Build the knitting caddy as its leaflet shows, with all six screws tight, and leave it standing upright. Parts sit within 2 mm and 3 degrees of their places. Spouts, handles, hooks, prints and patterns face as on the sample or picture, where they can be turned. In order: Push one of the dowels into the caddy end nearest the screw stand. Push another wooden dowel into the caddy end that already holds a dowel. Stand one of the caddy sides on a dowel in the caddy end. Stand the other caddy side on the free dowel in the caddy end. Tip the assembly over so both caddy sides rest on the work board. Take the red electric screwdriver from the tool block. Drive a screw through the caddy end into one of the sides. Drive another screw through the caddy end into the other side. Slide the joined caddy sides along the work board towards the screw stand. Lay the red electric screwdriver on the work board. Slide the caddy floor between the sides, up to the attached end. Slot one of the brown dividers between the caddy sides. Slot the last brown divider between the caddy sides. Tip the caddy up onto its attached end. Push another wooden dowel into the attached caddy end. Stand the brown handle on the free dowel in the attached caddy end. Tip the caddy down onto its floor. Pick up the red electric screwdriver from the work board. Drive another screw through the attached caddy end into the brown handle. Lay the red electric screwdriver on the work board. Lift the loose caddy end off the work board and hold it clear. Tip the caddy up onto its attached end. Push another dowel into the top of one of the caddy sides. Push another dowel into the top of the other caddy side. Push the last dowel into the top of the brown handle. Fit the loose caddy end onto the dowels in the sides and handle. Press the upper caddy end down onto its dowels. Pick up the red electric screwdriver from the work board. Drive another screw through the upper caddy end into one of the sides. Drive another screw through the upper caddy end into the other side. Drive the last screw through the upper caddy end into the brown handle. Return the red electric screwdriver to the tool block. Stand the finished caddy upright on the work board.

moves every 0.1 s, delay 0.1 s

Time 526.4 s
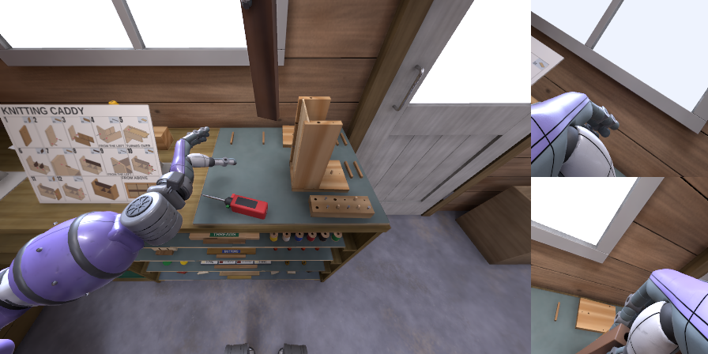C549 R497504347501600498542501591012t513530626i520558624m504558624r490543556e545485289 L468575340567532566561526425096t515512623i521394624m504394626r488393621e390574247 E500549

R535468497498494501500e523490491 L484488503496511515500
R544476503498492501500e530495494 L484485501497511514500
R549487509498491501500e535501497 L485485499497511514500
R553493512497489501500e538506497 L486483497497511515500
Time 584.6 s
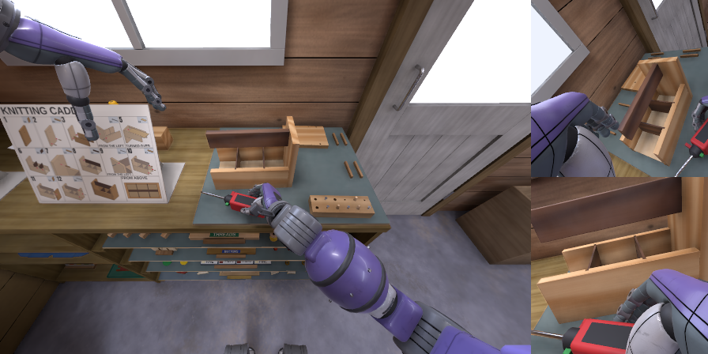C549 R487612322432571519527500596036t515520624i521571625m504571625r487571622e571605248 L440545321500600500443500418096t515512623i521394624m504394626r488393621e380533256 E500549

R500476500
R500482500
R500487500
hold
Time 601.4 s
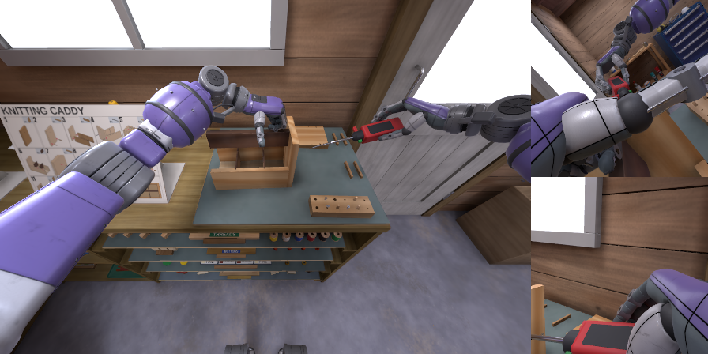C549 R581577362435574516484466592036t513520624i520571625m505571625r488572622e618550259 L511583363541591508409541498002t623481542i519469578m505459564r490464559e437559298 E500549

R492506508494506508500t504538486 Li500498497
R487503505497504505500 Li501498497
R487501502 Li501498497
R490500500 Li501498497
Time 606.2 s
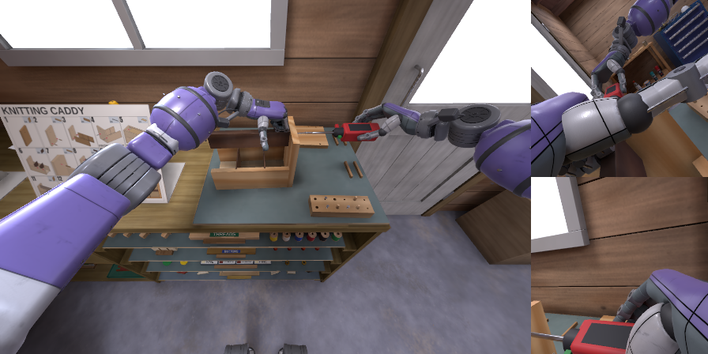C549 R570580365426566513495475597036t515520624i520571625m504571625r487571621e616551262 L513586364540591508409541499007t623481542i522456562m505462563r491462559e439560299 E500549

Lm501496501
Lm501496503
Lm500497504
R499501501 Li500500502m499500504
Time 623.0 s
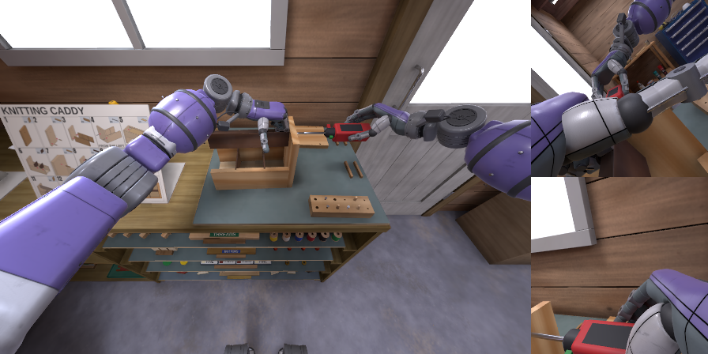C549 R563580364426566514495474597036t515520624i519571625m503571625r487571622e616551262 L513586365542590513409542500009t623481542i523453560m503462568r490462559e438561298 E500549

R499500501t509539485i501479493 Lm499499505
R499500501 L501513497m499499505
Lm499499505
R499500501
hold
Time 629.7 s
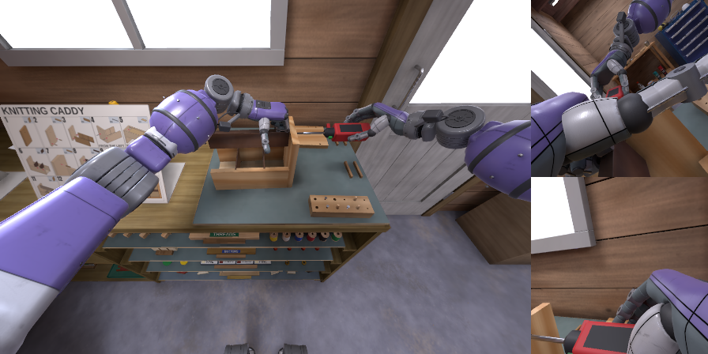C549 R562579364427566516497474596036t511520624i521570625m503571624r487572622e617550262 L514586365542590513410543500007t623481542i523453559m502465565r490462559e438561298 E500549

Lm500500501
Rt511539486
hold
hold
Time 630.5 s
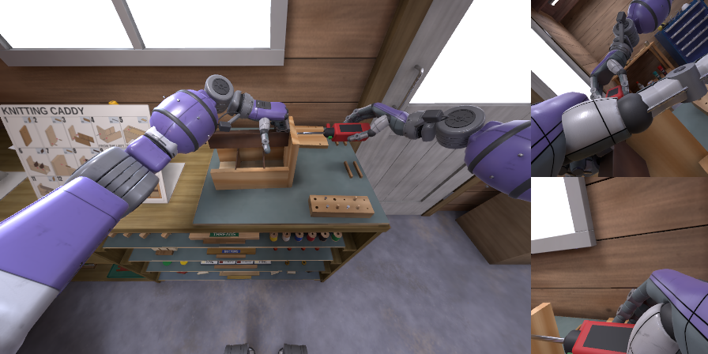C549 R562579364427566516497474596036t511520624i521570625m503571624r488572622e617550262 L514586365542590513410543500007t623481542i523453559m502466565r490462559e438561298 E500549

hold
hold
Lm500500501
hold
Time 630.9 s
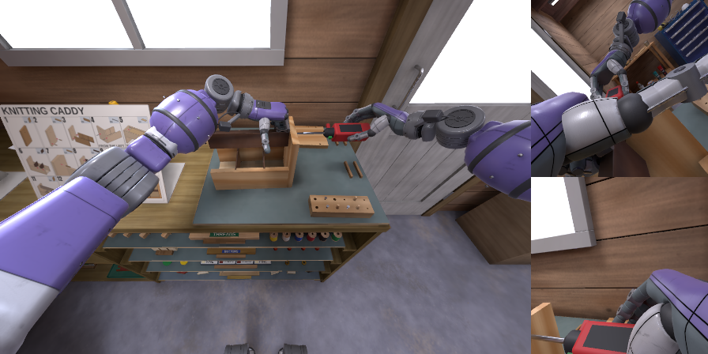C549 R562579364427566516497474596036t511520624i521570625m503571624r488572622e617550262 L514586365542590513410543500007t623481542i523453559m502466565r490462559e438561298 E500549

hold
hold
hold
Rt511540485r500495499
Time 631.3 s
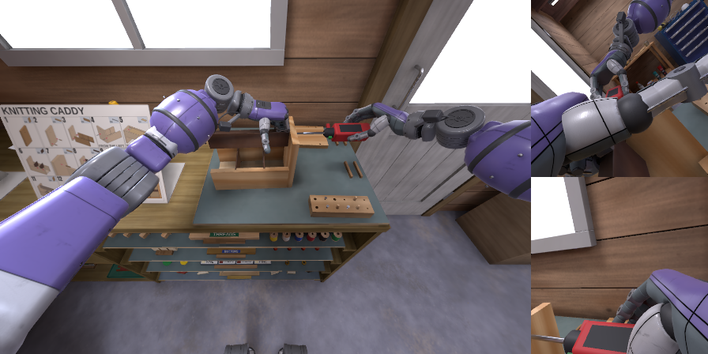C549 R562579364427566516497474596036t511520624i521570625m503571624r488572622e617550262 L514586365542590513409543500007t623481542i523453559m502466565r490462559e438561298 E500549

hold
hold
hold
hold
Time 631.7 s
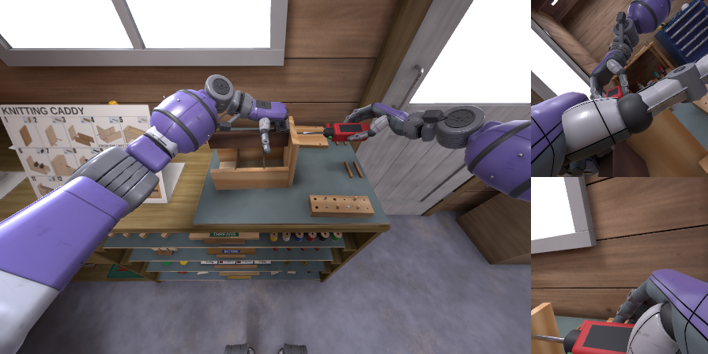C549 R562579364427566516497474596036t512520624i521570625m503571624r487572621e617550262 L514586365542590513409542500007t623481542i523453559m502466565r490462559e438561298 E500549

R490503499 L504513498
R489503499 L505513498
R488502499 L505512498m500499500
R488502498t507539486 L505512498m500499501
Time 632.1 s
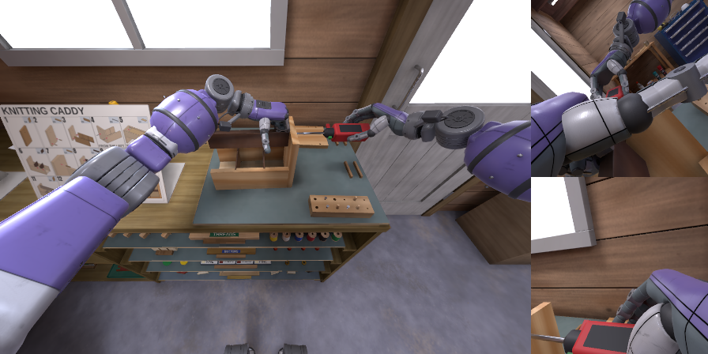C549 R562580364427566516497474596036t511520624i521570625m503571624r487572621e617550262 L515586365542590513409542500006t623481542i523454559m502466564r490462559e438561298 E500549

R487502498 L506512498
hold
hold
hold
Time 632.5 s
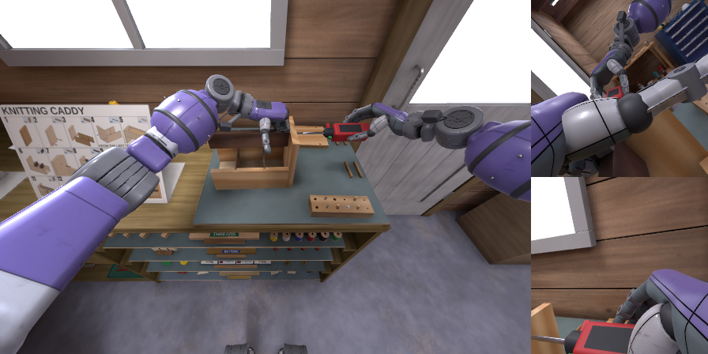C549 R561579364427566517498473596036t509520624i520569625m503571624r487573621e617550261 L515586365542590513410543500006t623481542i523454559m502466564r490462559e438561298 E500549

Li500499501
hold
hold
hold
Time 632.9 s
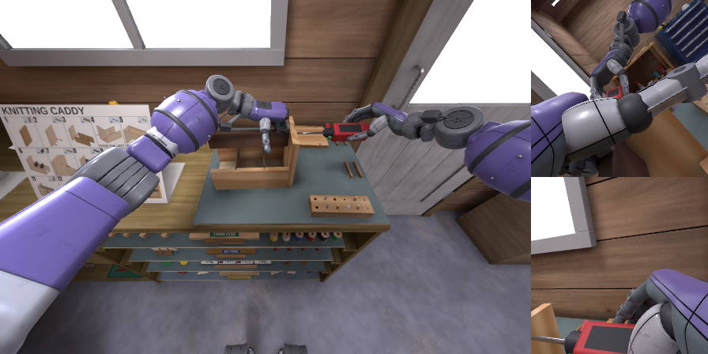C549 R561579364427566517498473596036t509520624i520569625m503571624r487573621e617550261 L515586365543590513410543500006t623481542i523454559m502466564r490462559e438561298 E500549

hold
hold
hold
hold
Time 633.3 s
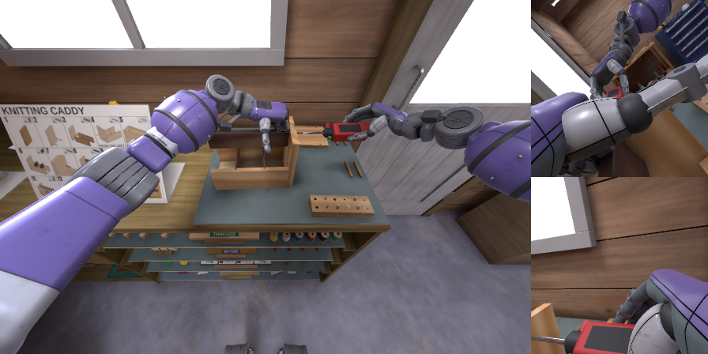C549 R561579364427566517498473596036t509520624i520569625m503571624r487573621e617550261 L515586365543590513410543500006t623481542i523454559m502466564r490462559e438561298 E500549

hold
hold
hold
hold
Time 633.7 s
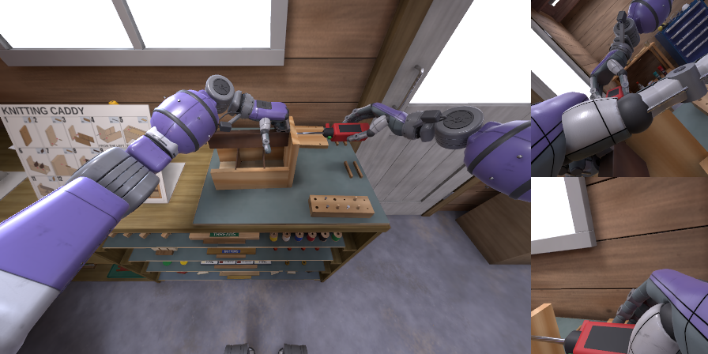C549 R561579364427566517498473596036t509520624i520569625m503571624r487573621e617550261 L515586365543590513410543500006t623481542i523454559m502466564r490462559e438561298 E500549

hold
hold
hold
R489504498 L506512498
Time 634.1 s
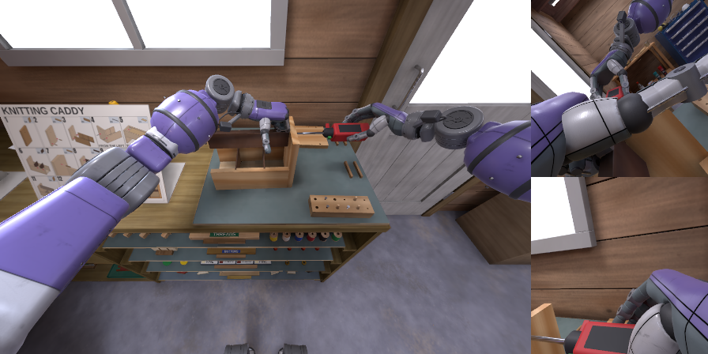C549 R561579364427566517498473596036t509520624i520569625m503571624r487573621e617550261 L515586365543590513410543500006t623481542i523454559m502466564r490462559e438561298 E500549

R488504498 L507512498
R487503498
R486503498 L508512498i500500501
hold
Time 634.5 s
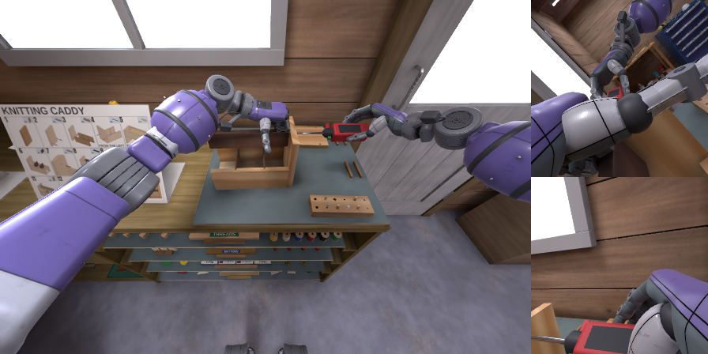C549 R561579364427566517498473596036t509520624i520569625m503571624r487573621e617550261 L515586365543589513410543500006t623481542i523454559m502466563r490462559e438561298 E500549

Lm500499502
Li500499501
R487504497
hold
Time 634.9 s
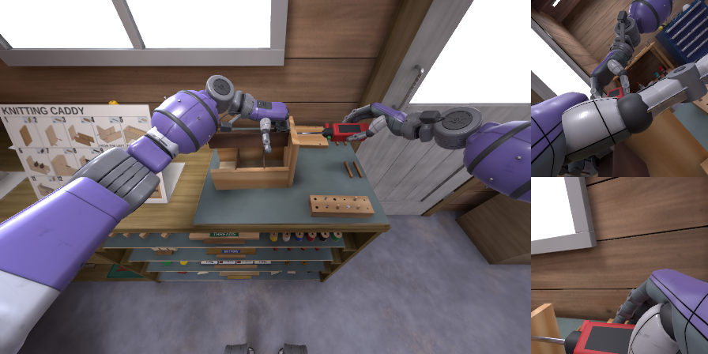C549 R561579364427566517498473596036t508519624i520569624m503571624r487573621e617550261 L515586365543589514410543500006t623481542i523454558m502467563r490462559e438561298 E500549

hold
Li500500501
hold
hold
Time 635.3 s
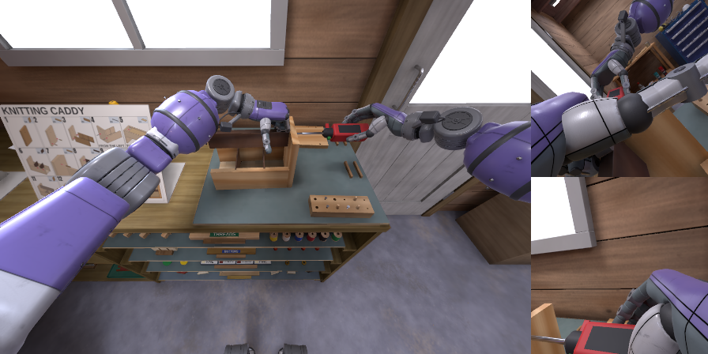C549 R561579364427566518498473596036t508519624i520569624m503571624r487573621e617550261 L515586365543589514410543500006t623481542i524454558m502467562r490462559e438562298 E500549

hold
hold
hold
hold
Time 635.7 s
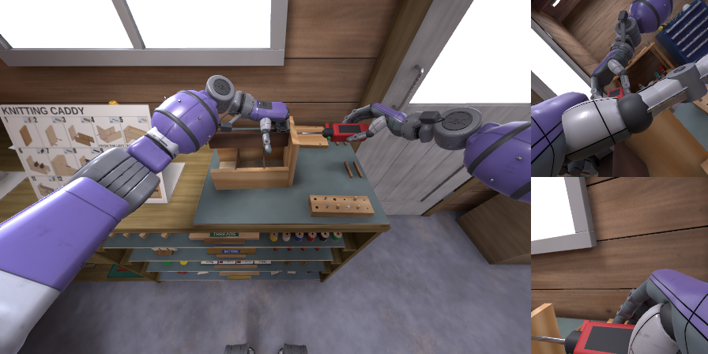C549 R561579364427566518498473596036t508519624i520569624m503571624r487573621e617550261 L515586365543589514410543500006t623481542i524455558m502467562r490462559e438562298 E500549

hold
hold
hold
hold
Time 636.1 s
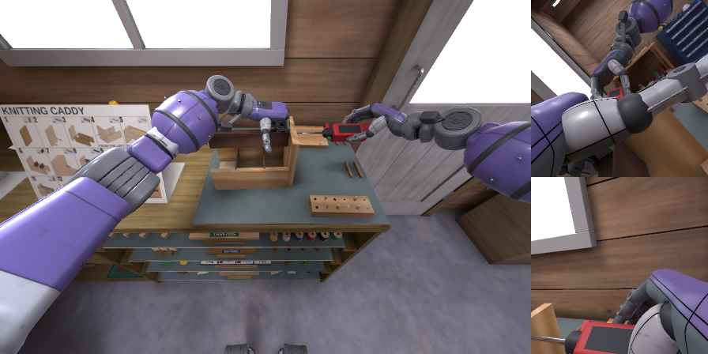C549 R561579363427566518499473596036t508519624i520569624m503571624r487573621e617550261 L515586365543589514410543500006t623481542i524455558m502467562r490462559e438562298 E500549

hold
hold
hold
R486503498 L508513498
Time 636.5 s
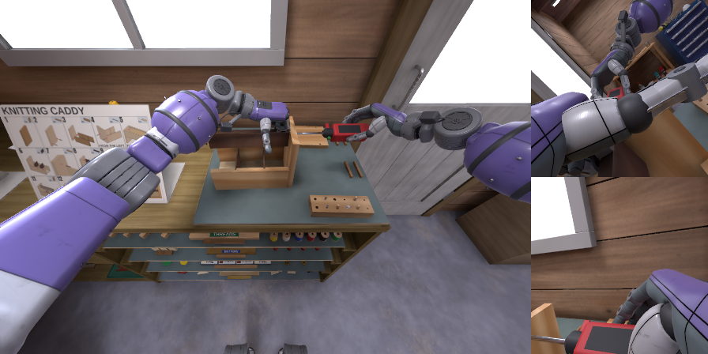C549 R561579363427566518499473596036t508519624i520569624m503571624r487573621e617550261 L515586365543589514410543500006t623481542i524455558m502467562r490462559e438562298 E500549

R485504498 Li500499500
R484504497 L509514498
L509515498
R483504497 L509515498i500500501
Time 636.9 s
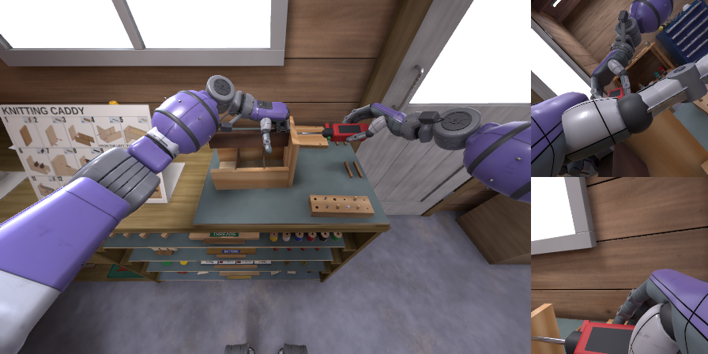C549 R561579364427566518499472596035t507519624i520568624m503571624r487573621e617550261 L516586365543589514410543500005t623481542i524454557m502467561r490462559e439562298 E500549

hold
Li500500501
hold
Lm500499503
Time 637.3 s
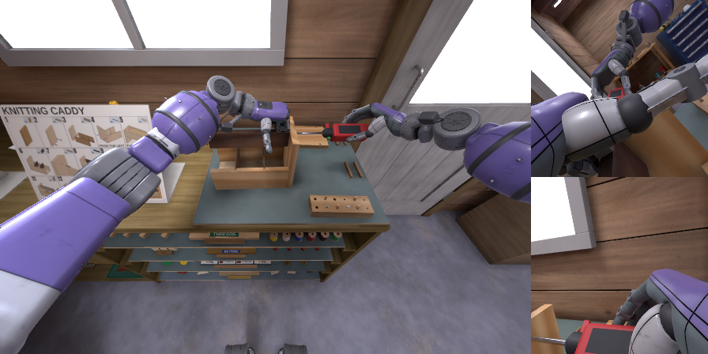C549 R560579364427566519499472596035t506518624i520567624m503570623r487573621e617550261 L516586365543589514410544500005t623481542i524455557m502468561r490462559e439562298 E500549

hold
hold
Li500500501
hold
Lm500498503
Li500499501
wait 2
R485504497 Lm500499503
R486504498 L506516499i500500501
R488504498
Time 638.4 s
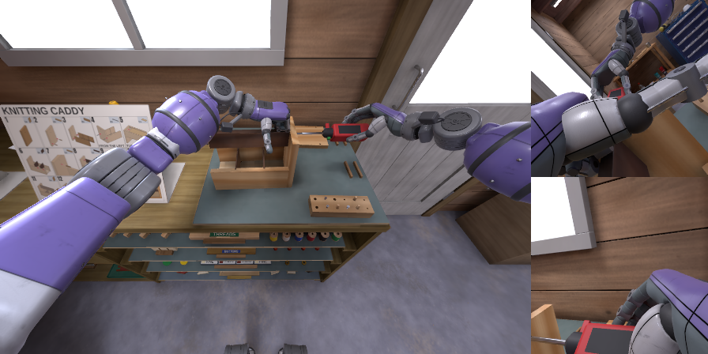C549 R560579364427566519499472596036t507518624i520567624m503570623r487573621e617550261 L516586365543589514410544500005t623481542i524455556m502468560r490462559e439562298 E500549

R490504499 L504516499m500499502
R492503500 L503516499
R495502500 L501515499
R497502500 L500515500
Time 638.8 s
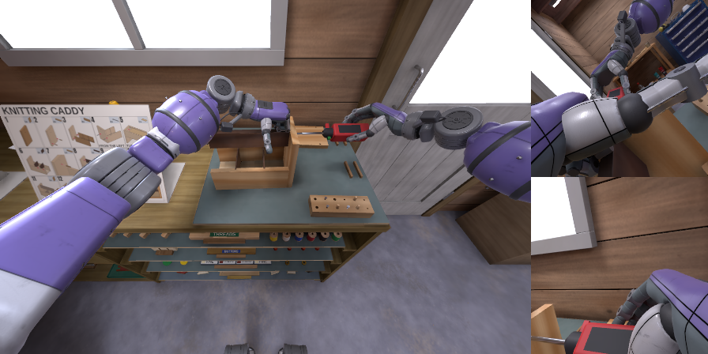C549 R561579363427566517498473596036t509518624i521568624m503570624r487572621e617550261 L516586365543589513410543501005t623481542i524455557m502468561r490462559e439562298 E500549

R499501501 L499515500
R502501502 L498512500
R506501502t506540486 L497508500
R512500502 L497501500
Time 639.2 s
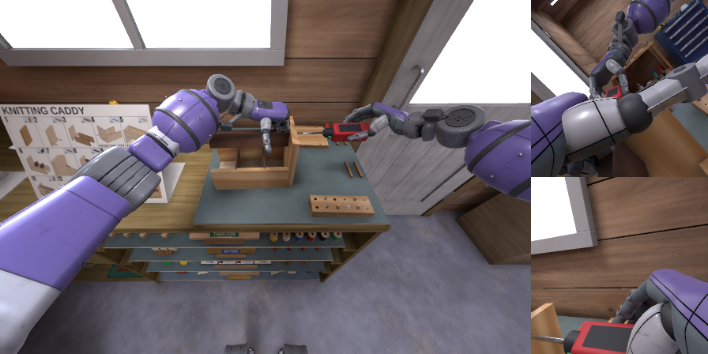C549 R562579364426566514496475597036t513519624i521569625m503570625r487571621e617551262 L515586364542590513409542501005t623481542i524455558m502467562r490462559e439561298 E500549

R516499501t503539486i499479493e501497499 L496494500
R518499501 L496487500
R519500500 L497483500
R515501500t503539486r501495499 L498488499
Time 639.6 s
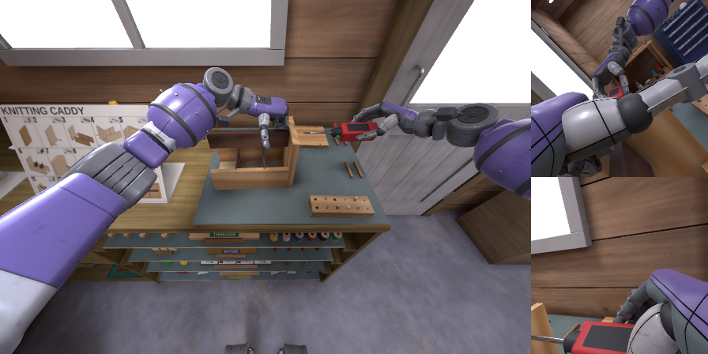C549 R570579364426566514496475597036t512519624i520569625m503571625r487571621e617551261 L514582364540591513409541501005t623481542i524455557m502467562r490462559e438559298 E500549

R511501500 L499492500
L499497500
hold
R500500500t503539486
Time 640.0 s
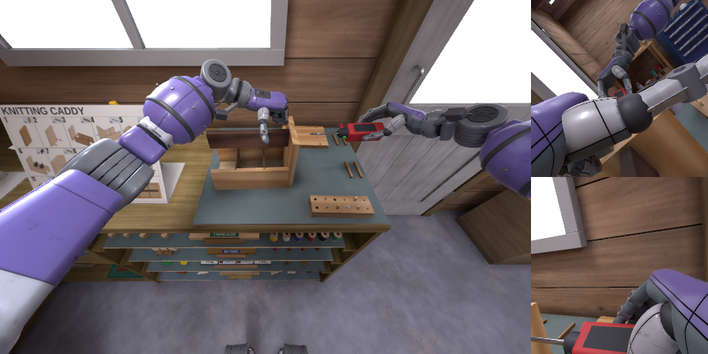C549 R572579364426566514496475597036t511519624i520569625m503571625r488572622e617551261 L513579364540591513409540501005t623481542i524455557m502467562r490462559e437558298 E500549

hold
hold
hold
Rt503538487i501479493m501489496
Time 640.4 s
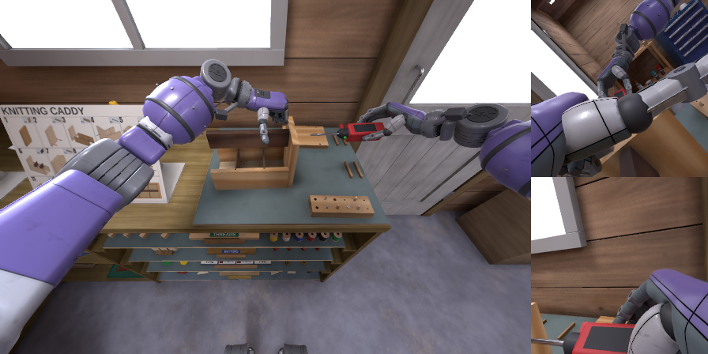C549 R572579364426566514496475597036t509519624i520569625m503571625r488572622e617551261 L513580364540591513409541501005t623481542i524455557m502467562r490462559e437558298 E500549

R500499499 L500500500
hold
hold
hold
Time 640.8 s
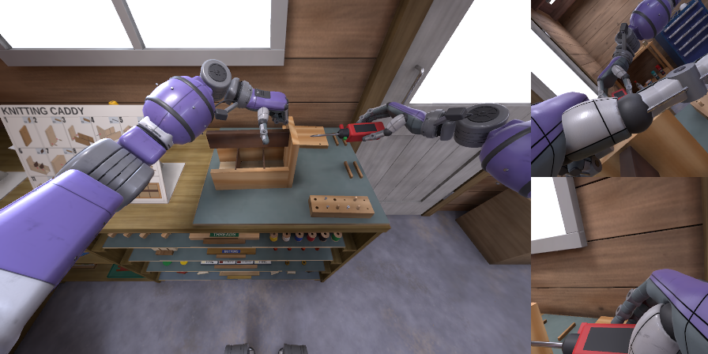C549 R572579364426566514496475597035t508519624i522569625m504571625r488573622e617551261 L513579364540591513409541501005t623481542i524455557m502467562r490462559e437558298 E500549

R500493499t504533491i499484496m500490497r500494499 L496495499
R499485496499500500500t503529492i499486496m500491497r500495499 L491488497500499501500
R498475488498501500500t503526494i499488497m500492498 L482481493499495502500
R495469478496502500500t503524495i499489497m501493498 L474478487497492503500e464493491
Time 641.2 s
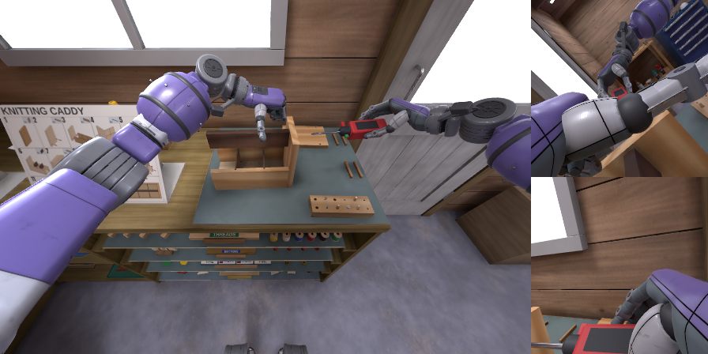C549 R572573362426566513496477597036t508519624i521568625m504571625r488573622e619548258 L509575363538591514408539497005t623481542i524455557m502467562r490462559e432557297 E500549

R492468468494502500500t503523495i500490497r500496499 L466479481496489503500e455492487
R488473463493503500500t503522495m500494498 L461480476495486504500
R481486465493503500500t503521496i500491498 L459482474494485505500
R473499471494502500500r500497499 L459483474494485506500
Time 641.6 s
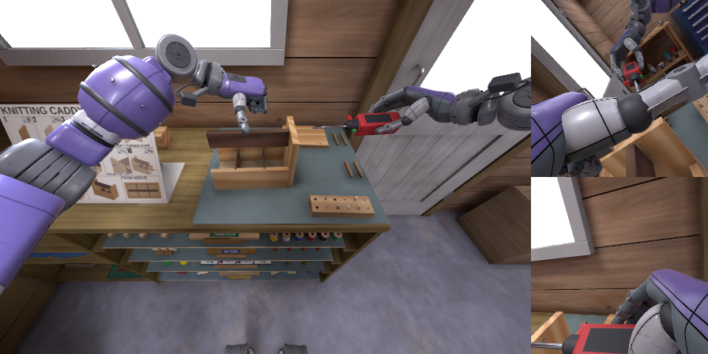C549 R567563347427568511501485599036t508518624i522569625m504571625r488573622e624539247 L493566354530594514408533477005t623481542i524455557m502467562r490462559e412552290 E500549

R465515478495501501500t503520496i499492498 L459484475494484506500
R461525484497501501500 L459483476494484505500
R457531486497501500500 L458482475494484505500
R457529487497501500500t502519497r500498500e495508514 L459483475494485505500
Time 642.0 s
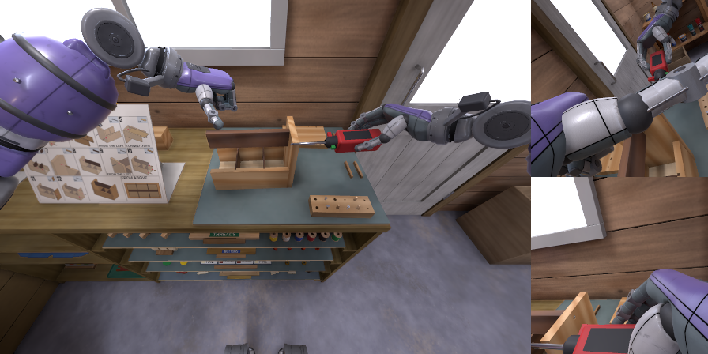C549 R550572339428568508503491600037t508518624i521569625m504571625r488573621e624540247 L475559342519597512415522453005t623481542i524455557m502467562r490462559e396546279 E500549

R457529487497501501500e494510516 L460483476494485505500
R457530487498501501500 L460483476494485506500
R457531486497501500500 L459483475494484506500
R458530486497501500500 L460483476494485505500
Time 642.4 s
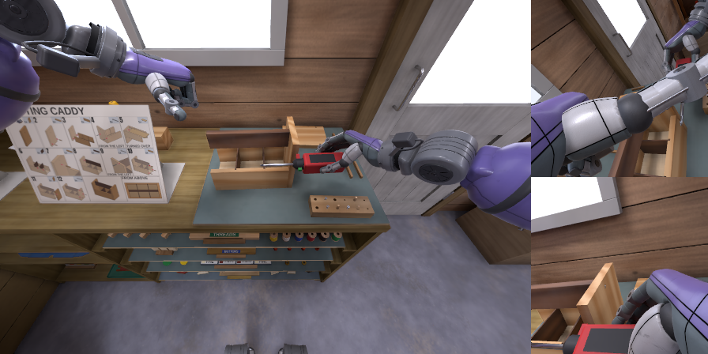C549 R532586333427568506504495600037t508518624i521569625m504571625r488574622e621547254 L457552332509599508427511433005t623481542i524455557m502467562r490462559e386539267 E500549

R459529487498501500500 L462485477494486505500
R459530488498501500500 L465486480495487505500
R464529489498501500500 L474489485496490504500
R471530490498501500500 L483493490497493503500
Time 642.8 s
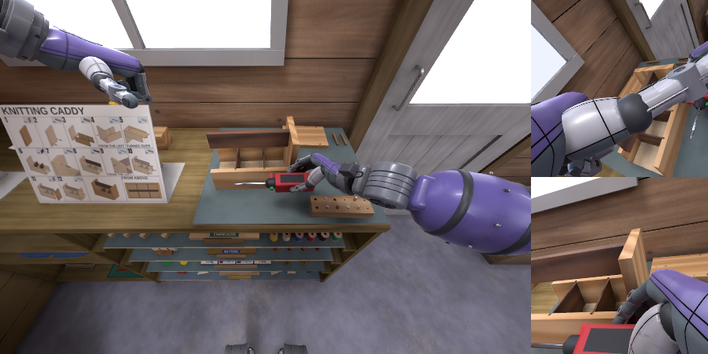C549 R515599328427568505505498600037t508518624i521569625m504571625r488574622e613562261 L442546323501600502440502420005t623481542i524455557m502467562r490462559e381534257 E500549

R482528494e486522505 L492497495
R491525498e491515501 Le499496497
R497518499t504519497r500497499e495509499 L500500500
R500512499
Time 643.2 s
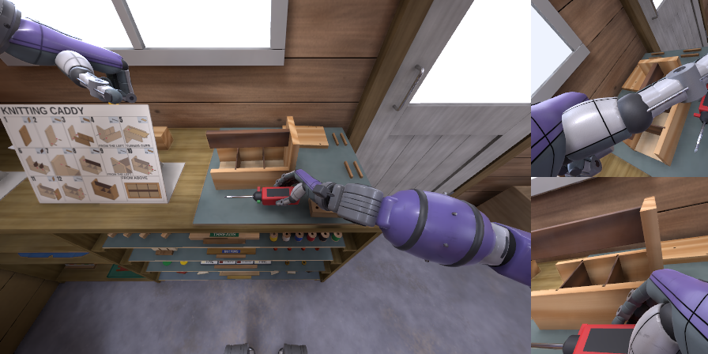C549 R509609326427568505506499600037t508518624i521569625m504571625r488574622e608570262 L440545321500600500443500418005t623481542i524455557m502467562r490462559e380533255 E500549

R501505500 L500500500
R500501500
hold
hold
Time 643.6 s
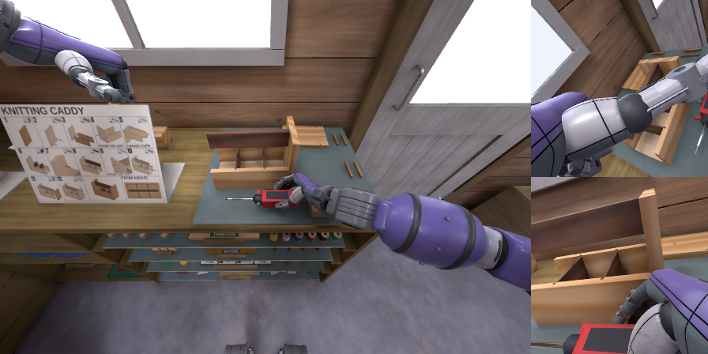C549 R509611326427569505506499600037t509518624i521569625m504571625r488573621e608570262 L440545321500600500443500418005t623481542i524455557m502467562r490462559e380533255 E500549

R500504501498499502500
R500509503497498505500
R501512503498498505500
R501512501499498504500
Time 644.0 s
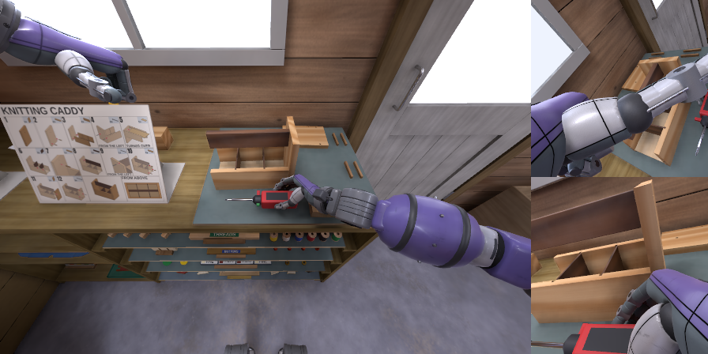C549 R509614327424565501504502600037t509518624i521569625m504571625r488573621e608571262 L440545321500600500443500418005t623481542i524455557m502467562r490462559e380533255 E500549

R501510500t501519497r500498500
R500506500
R500503501
hold
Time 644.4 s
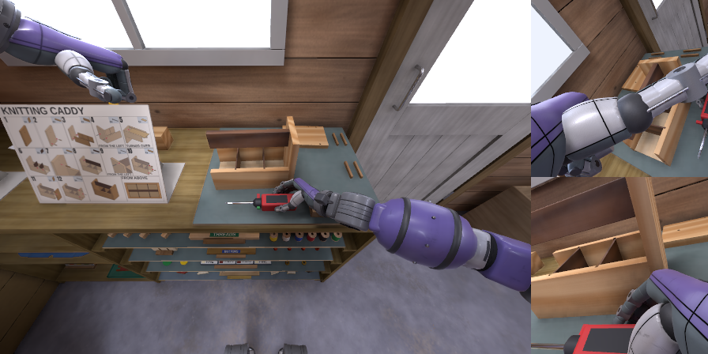C549 R509617327423563500502503600037t509518624i521569625m504571625r488573621e607572261 L440545321500600500443500418005t623481542i524455557m502467562r490462559e380533255 E500549

hold
hold
Rt501509499i500495499m500497499r500499500
Rt499500500i500499500m500499500r500499500
Rt500499500i500501500m500501500r500501500
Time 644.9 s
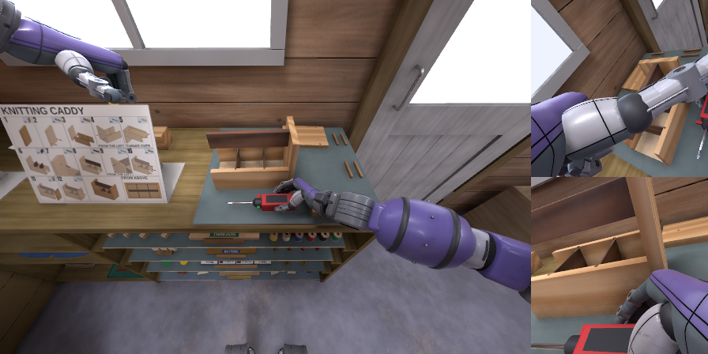C549 R509617327423564500502503600038t509518625i521570625m504571625r488573621e607572261 L440545321500600500443500418005t623481542i524455557m502467562r490462559e380533255 E500549

Rt500499500i500502500m500502500r500502500
Rt500498500i500502500m500503500r500503500
Rt500497500i500502500m500503500r500503500
Rt502493500i500510500m500508500r500508500
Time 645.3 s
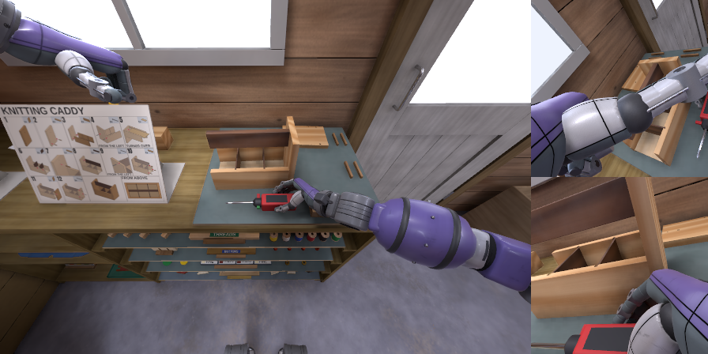C549 R509617327423564500502503600042t509516625i521573625m504574625r488576621e607572261 L440545321500600500443500418005t623481542i524455557m502467562r490462559e380533255 E500549

Rt504492499i500515499m500511500r500511500
Rt505494499m500509500r500508500
Rt504497500i500505500
Rt502500500
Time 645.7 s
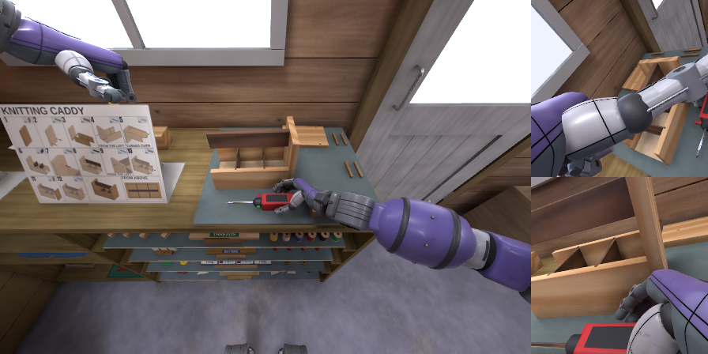C549 R509617327423563500502503600063t513508624i521587625m504585625r488586621e607572261 L440545321500600500443500418005t623481542i524455557m502467562r490462559e380533255 E500549

hold
Rt501501500
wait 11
R500493500
R500484500
